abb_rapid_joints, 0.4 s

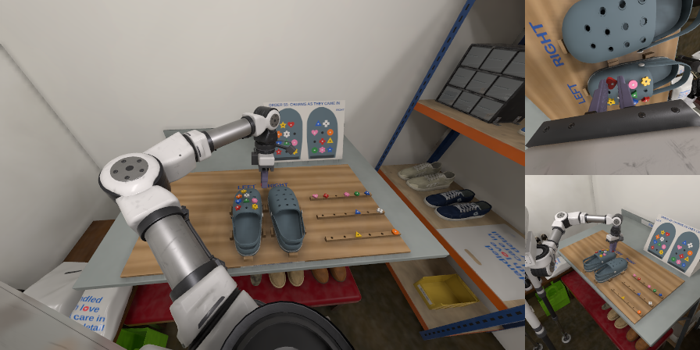R joints -69 105 89 97 66 99 38, 682 161 133, -22 -4 -97, -90 -38 22, 18. Torso joints 651. Base. Camera 250 26 570, 71 23 -66, 31 -95 0
MoveAbsJ [-68.8,105.2,88.9,97.0,66.5,99.2,38.3], vmax, fine, tool0;
g_MoveTo 18.3;
Set_torso [651.2];
Set_base [0.0,0.0,0.0];

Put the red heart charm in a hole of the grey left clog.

MoveAbsJ [-70.5,104.3,90.5,91.8,68.4,101.3,45.3], vmax, fine, tool0;
g_MoveTo 0.1;
